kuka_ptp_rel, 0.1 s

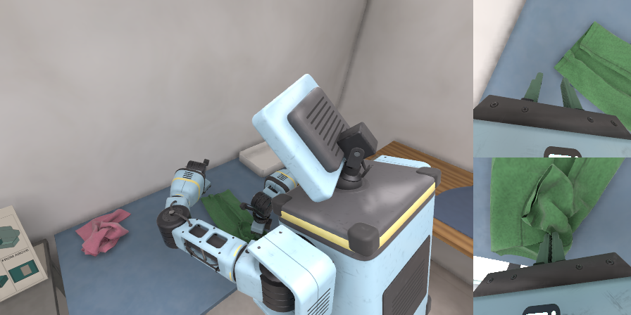R joints 92 11 -99 108 65 -88 68, 352 9 33, 7 -5 -100, 53 -84 8, 3. L joints 99 23 -86 68 73 -60 -25, 674 108 112, 38 -23 -90, -90 -33 -29, 36. Torso joints 455. Base. Camera -112 508 911, 64 -51 -57, -61 -79 2

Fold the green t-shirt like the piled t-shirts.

R: PTP_REL {A1 0.41, A2 -1.04, A3 -0.34, A4 0.40, A5 -0.39, A6 -1.28, A7 1.16}
R: GRIP(5.8)
L: PTP_REL {A1 0.00, A2 0.06, A3 0.00, A4 0.07, A5 0.00, A6 0.01, A7 0.01}
